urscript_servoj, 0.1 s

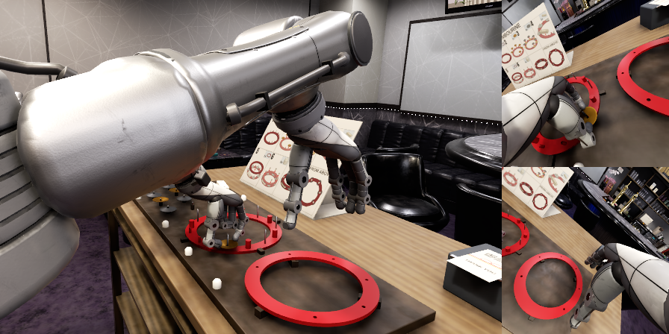R joints 60 89 -40 99 -91 69 -162, 602 -385 191, 0 0 -100, 98 17 0, 104, tips 9 -10 133, 25 112 135, 7 113 135, -11 113 131. L joints 89 18 -84 110 52 -99 132, 569 -136 36, 5 -13 -99, -94 -34 0, 18, tips 16 -26 123, 17 -74 124, 7 -48 73, -11 -44 65. Torso joints 585. Camera 283 -794 376, 44 87 -24, 89 -45 3
servoj([1.0385, 1.5507, -0.6959, 1.7244, -1.5907, 1.2029, -2.8332]) # right
rq_move(0) # right
set_thumb([0.009, -0.010, 0.133]) # right
set_index([0.025, 0.112, 0.135]) # right
set_middle([0.007, 0.113, 0.135]) # right
set_ring([-0.011, 0.113, 0.131]) # right
servoj([1.5482, 0.3215, -1.4579, 1.9255, 0.9092, -1.7275, 2.3022]) # left
rq_move(211) # left
set_thumb([0.016, -0.026, 0.123]) # left
set_index([0.017, -0.074, 0.124]) # left
set_middle([0.007, -0.048, 0.073]) # left
set_ring([-0.011, -0.044, 0.065]) # left
set_torso([0.585])

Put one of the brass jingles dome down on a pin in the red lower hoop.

servoj([1.5418, 0.3191, -1.4638, 1.9233, 0.9011, -1.7237, 2.3039]) # left
rq_move(247) # left
set_thumb([0.016, -0.030, 0.122]) # left
set_index([0.017, -0.069, 0.123]) # left
set_ring([-0.011, -0.045, 0.064]) # left
